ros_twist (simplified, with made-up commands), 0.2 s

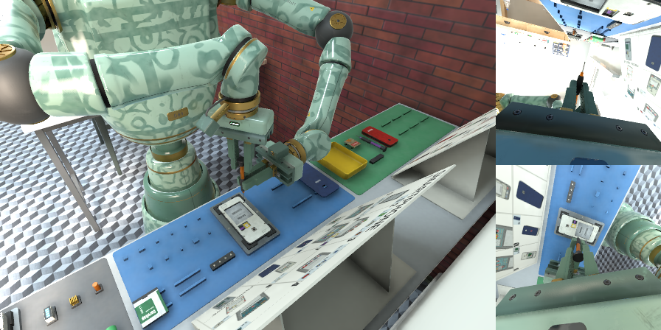R 441 3 187, 0 0 -100, -85 -53 0, 17. L 441 11 132, 2 -100 -5, 100 2 1, 9. Base. Camera 793 -236 542, -62 45 -64, 59 80 -1

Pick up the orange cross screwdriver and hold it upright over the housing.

right_twist: {linear: {x: 0.004, y: 0.000, z: -0.001}, angular: {x: 0.00, y: 0.00, z: 0.00}}
right_gripper: {position: 0.000}
left_twist: {linear: {x: 0.000, y: 0.000, z: 0.000}, angular: {x: 0.00, y: 0.00, z: 0.00}}
left_gripper: {position: 0.000}
cmd_vel: {linear: {x: 0.000, y: 0.000}, angular: {z: 0.00}}
